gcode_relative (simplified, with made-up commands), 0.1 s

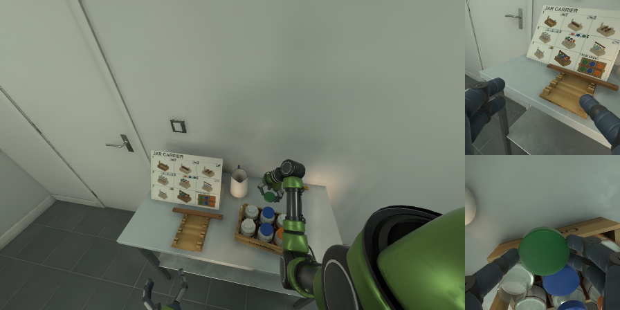R 532 -382 158, 0 -3 -100, -74 -67 2, 51, tips 0 -34 145, 12 34 147, -12 34 147. L 349 136 151, 98 0 -21, 0 -100 0, 86, tips 0 52 145, 12 -51 147, -12 -51 147. Base. Head -20 41. Camera 111 -29 878, 71 -26 -65, -34 -94 0

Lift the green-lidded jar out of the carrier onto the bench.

T1 G91 G1 X-3.7 Y24.0 Z0.4 A0.0 B-0.2 C3.9 S36.0
T2 G91 G1 X0.0 Y0.0 Z0.0 A0.0 B0.0 C0.0 S85.7
